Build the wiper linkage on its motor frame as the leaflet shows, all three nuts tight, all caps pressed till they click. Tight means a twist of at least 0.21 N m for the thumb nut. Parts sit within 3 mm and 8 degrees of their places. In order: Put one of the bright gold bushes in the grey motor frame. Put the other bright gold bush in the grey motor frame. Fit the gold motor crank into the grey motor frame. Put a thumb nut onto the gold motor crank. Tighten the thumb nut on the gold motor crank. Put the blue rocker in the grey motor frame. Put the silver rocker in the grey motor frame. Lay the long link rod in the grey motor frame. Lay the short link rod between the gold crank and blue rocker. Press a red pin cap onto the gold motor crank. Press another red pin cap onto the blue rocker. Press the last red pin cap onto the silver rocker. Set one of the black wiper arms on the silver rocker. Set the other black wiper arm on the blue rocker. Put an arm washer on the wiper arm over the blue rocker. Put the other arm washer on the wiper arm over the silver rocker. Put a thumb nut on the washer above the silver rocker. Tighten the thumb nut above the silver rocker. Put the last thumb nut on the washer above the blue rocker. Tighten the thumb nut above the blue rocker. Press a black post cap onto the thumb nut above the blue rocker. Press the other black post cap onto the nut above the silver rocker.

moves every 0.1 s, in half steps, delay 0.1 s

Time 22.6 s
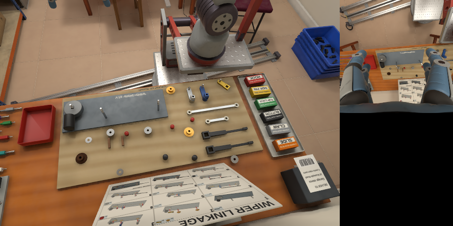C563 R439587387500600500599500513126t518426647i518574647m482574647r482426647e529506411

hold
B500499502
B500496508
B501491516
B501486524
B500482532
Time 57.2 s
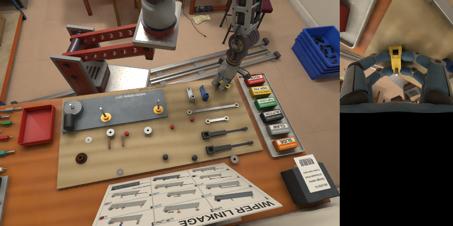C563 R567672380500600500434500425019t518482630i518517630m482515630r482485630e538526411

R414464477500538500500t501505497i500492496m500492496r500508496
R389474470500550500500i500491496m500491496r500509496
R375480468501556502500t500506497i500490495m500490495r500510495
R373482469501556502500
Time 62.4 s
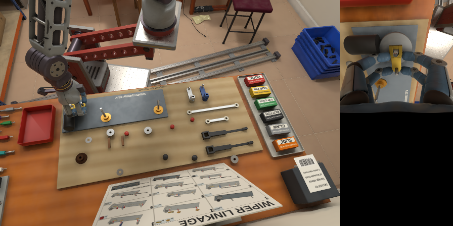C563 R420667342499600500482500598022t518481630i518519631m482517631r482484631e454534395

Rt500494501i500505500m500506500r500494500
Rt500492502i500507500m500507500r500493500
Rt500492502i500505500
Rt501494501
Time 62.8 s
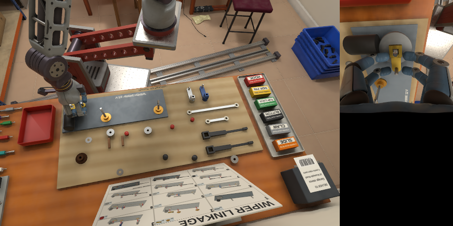C563 R420667342500600500482500598029t518477630i518522630m482521631r482479631e454534395

Rt501495501
hold
R498488497
R498466497
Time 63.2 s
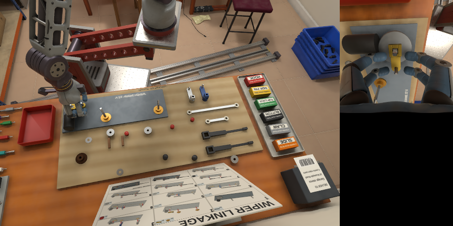C563 R420667342500600500482500598034t519474630i518524630m482524631r482476631e454534395

R496450498i500499500
R500444500t500503500
R500456500t499505499
R500476500
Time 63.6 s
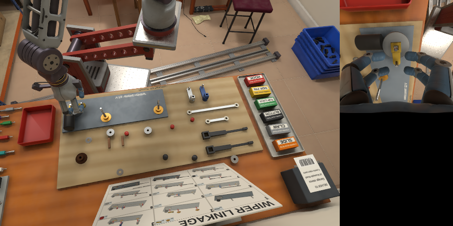C563 R420659341500600500482500598037t519472631i518524630m482524631r482476631e456530399

hold
Rt500501500
hold
Rt500498502i500502502m500502502r500498502
Rt500489509i500513510m500513510r500487510
Rt500474516i500531517m500531517r500469517
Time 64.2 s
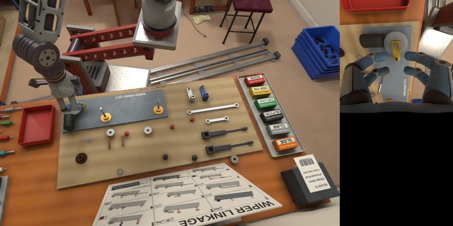C563 R420656341500600500482500598032t518476631i518524631m482524631r482476631e457529400

Rt500458514i500539514m500538514r500461514
Ri500533507m500533507r500467507
Rt500477501i500523500m500523500r500477500
Rt500490499
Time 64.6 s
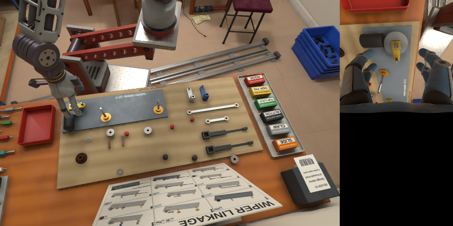C563 R420656341500600500482500598110t518436648i518563648m482562648r482437648e457529400

Ri500505499
Rr500499499
R510496493500490500500t500506500i500496500m500496500r500504500
R525488483500474500500t500510500i500493500m500493500r500507500
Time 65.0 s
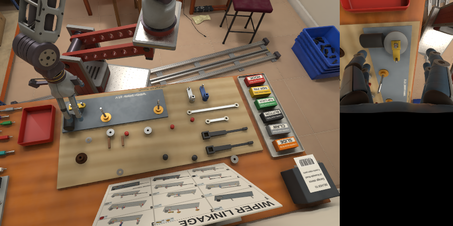C563 R420656341500600500482500598126t518426647i518574647m482574647r482426647e457529400

R545478466499454498500t500511500i500490500m500490500r500509500
R563468451499432498500t500509499i500490499m500490499r500510499
R578466441500418500500t500506499i500490499m500490499r500510499
R585470436500412500500t500505499i500490499m500490499r500510499
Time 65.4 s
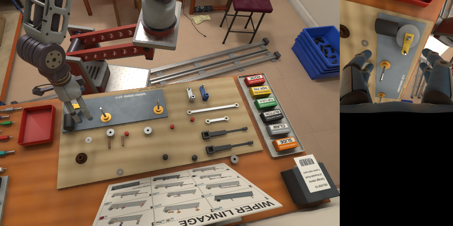C563 R428651335500600500453500588109t518439647i518563647m482564647r482436647e462527399

R583488437500412500500t500505500i500489500m500490500r500510500
R580518439499416498500t500506500i500489500m500489500r500511500
R565540450499430498500t500506500i500488500m500489500r500511500
R544544465500452500500t500507500i500488500m500488500r500512500
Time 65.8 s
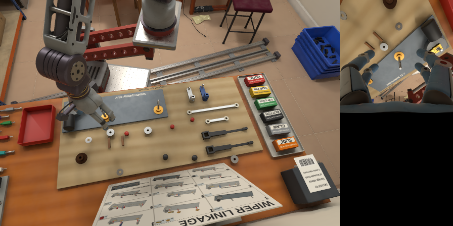C563 R445649322500600500410500544089t518446647i518551646m482551647r482448646e471529393

R523534481500472500500t500508500i500488500m500488500r500512500
R511518492t500508500i500488500m500488500r500512500
Rt500508500i500488500m500488500r500512500
Rt500508500i500488500m500488500r500512500
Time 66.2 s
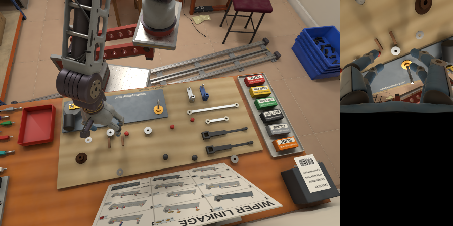C563 R452656317500600500402500521066t518455647i518537646m482537647r482462646e473533387

Rt500509500i500489500m500488500r500512500
Rt500510500i500490500m500489500r500511500
R500502500t500511500i500496500m500495500r500505500
R500506500t500511500i500496500m500496500r500504500
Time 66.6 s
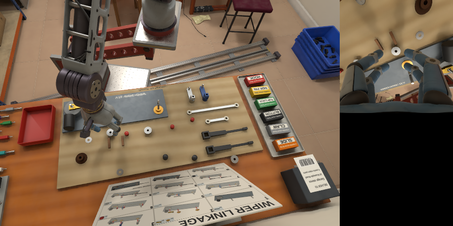C563 R452656317500600500402500521042t518465647i518524646m482524647r482476647e473533387

R500508500t500511500
R500510500t500502499i500495499m500494499r500506499
R500510500t501500500i500501500m500499500r500501500
R500510500t500502500i500500501
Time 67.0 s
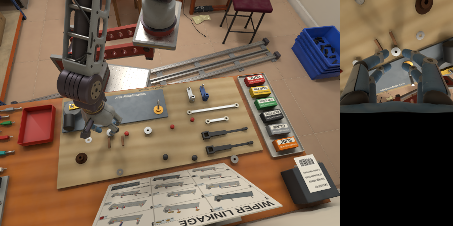C563 R452657317500600500402500521026t518478646i518520646m482520646r482480646e473534387

R500508500t500503500i500498500m500497499r500503499
R500508500t500500501i500501500m500501500r500499500
R500510500t500501500i500501500
R500510500t500503499i500497499m500498499r500502499
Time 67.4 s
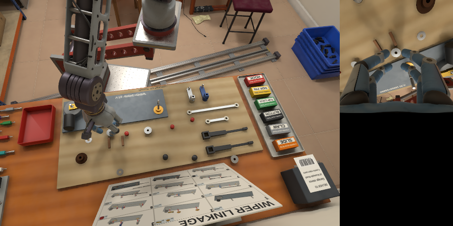C563 R452659317500600500402500521024t518478646i518519646m482517646r482482646e472535386

R500512500t500501500i500501501m500501501r500499501
R500512500t500501500i500499500m500499500r500501500
R500514500i500502501m500503501r500497501
R500514500t500501500i500501500m500501500r500499500
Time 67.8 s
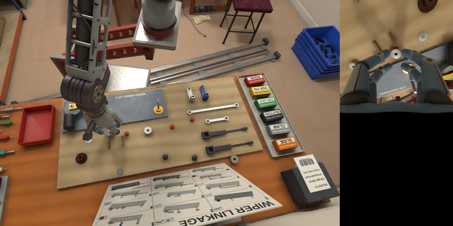C563 R452662317500600500402500521024t518479646i518519647m482518646r482482646e472536385

R500528500
R502546499
R502542499
R500518500
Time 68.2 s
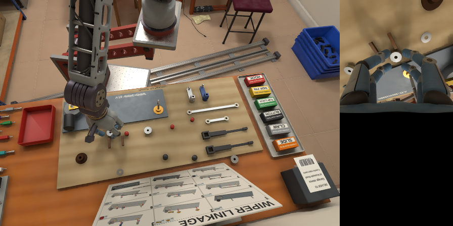C563 R452668317500600500402500521024t518480646i518520647m482519646r482481646e471539382

hold
hold
Ri500499500
Rt500504500i500496500m500497500r500504500
Rt500505500i500495500m500496500
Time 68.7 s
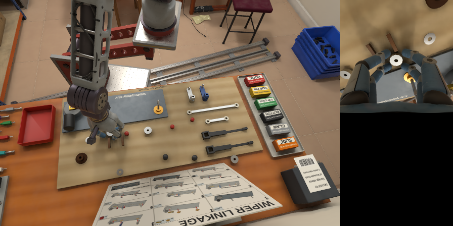C563 R452670317500600500402500521023t518480646i518520647m482518646r482481646e471540381

Ri500495500r500504500
Rt500505500i500495500m500496500r500505500
Rt500505500i500495500m500496500
Rt500505500i500495500m500496500r500504500
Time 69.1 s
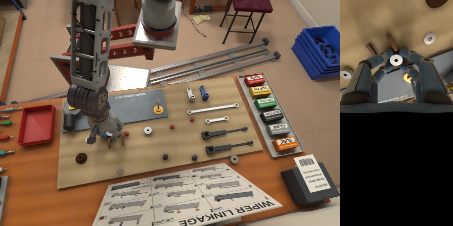C563 R452670317500600500402500521012t518486647i518514647m482514646r482486646e471540381

Rt500505500i500495500m500496500r500505500
Rt500499500i500499500m500501500
Rr500505500
Rt500502499i500497499m500499500r500501500
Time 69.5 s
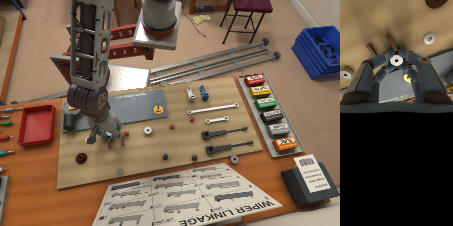C563 R452670317500600500402500521007t518489647i518511647m482512647r482490647e471540381

Rt500507498i500491497m500492498r500506497
hold
R500494500i500493497
R500484500m500496499
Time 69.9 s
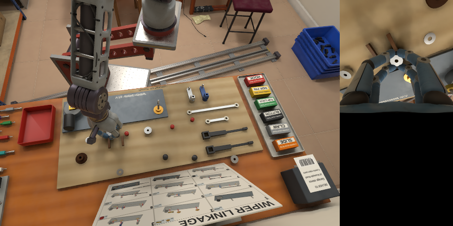C563 R452670317500600500402500521001t519491646i518508646m482509646r482493645e471540381

R497464502499486498500i500495498m500497499
R489444505499468498500
R480430509500438500500
R473430514500410500500
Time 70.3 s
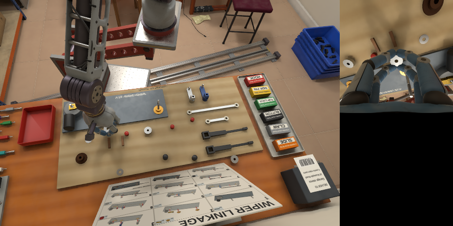C563 R450661318500600500400500506000t519492646i518508646m482508646r482493645e471536384

R468438517500392500500t500504499i500494498m500496498
R467450518500388500500t500504498i500493497m500495497r500505498
R467468516500388500500t500505498i500492497m500494497r500506498
R465484517500388500500
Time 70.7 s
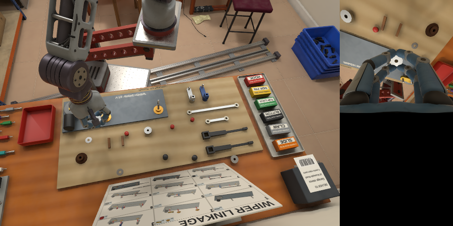C563 R444649321500600499423500436000t519493646i518507646m482508645r482493645e470530392

R465496517501388502500
R468498517501388502500
R468500517500388500500
R467502516500386500500
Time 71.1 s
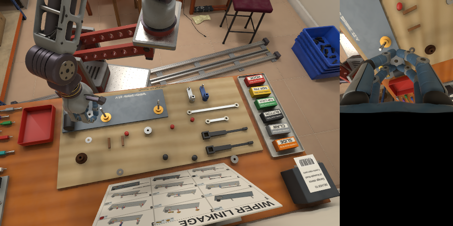C563 R437648325500600500493500400000t519493646i518507646m482508645r482493646e467529394

R465506517500386500500
R467508516500388500500
R467510518500388500500
R467510518500388500500
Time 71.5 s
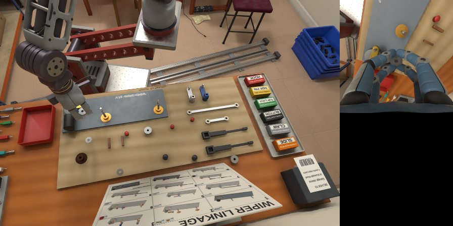C563 R430649328500600500567500426000t519493646i518507646m482508645r482493646e464529396

R467510518500388500500
R467510516500388500500
R467510516500388503500
R467508516500388503500
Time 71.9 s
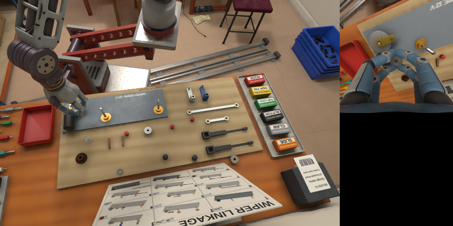C563 R423652332501600500600499497000t519493646i518507646m482508645r482493646e460530396

R471506515500404500500
R479506512500426500500
R487504506500454500500
hold
